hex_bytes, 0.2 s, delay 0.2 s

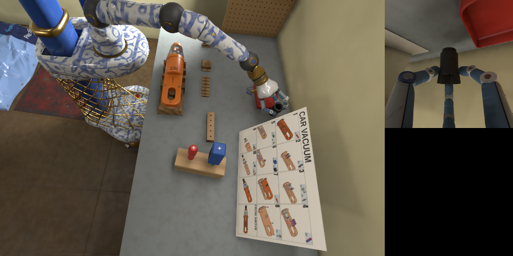R 438 706 456, 67 58 -46, 73 -41 55, 36, tips 0 -29 147, 25 16 146, -17 10 143. Base. Camera 1582, 8 90 44, 100 -8 0

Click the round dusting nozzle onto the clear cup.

800800800800800800DA0800800800800800800800800800800800800
